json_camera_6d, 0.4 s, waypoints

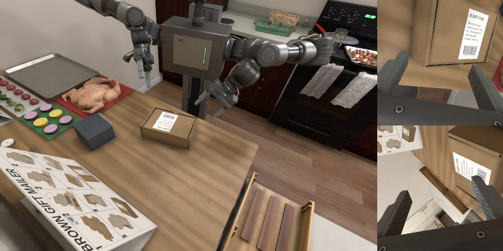R -185 -194 790, 15 97 -21, 11 19 98, 80. L 69 -66 761, -65 58 50, -74 -64 -21, 79. Base. Camera 642, 6 -70 -71
{"right": {"position": [-0.185, -0.194, 0.790], "rotation": [-0.983, 0.168, 0.075, 0.107, 0.192, 0.975], "gripper": 0.080}, "left": {"position": [0.069, -0.066, 0.761], "rotation": [-0.199, 0.504, -0.840, -0.737, -0.643, -0.211], "gripper": 0.079}, "base": [0.000, 0.000, 0.000]}

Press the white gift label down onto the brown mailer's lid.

{"done": true}
